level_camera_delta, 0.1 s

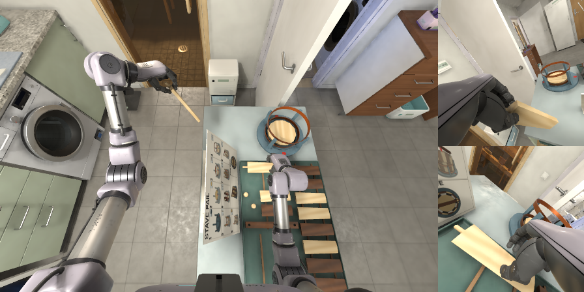R 265 790 196, 0 100 0, -4 0 100, 36, tips 16 23 124, 23 75 125, 5 75 125, -12 42 57, -28 39 52. L -186 488 429, 31 95 6, -75 28 -59, 9, tips 15 -35 124, 22 -60 125, 5 -60 125, -12 -43 55, -28 -40 51. Base. Head 0 69. Camera 856, 0 93 36, 100 0 0

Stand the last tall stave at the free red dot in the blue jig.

R500500500500500500504t499495500i500500500m500499500r500499506l500499505 L500500500500500500491t502483494i499509497m500509496r500500500l500500500 B501498495
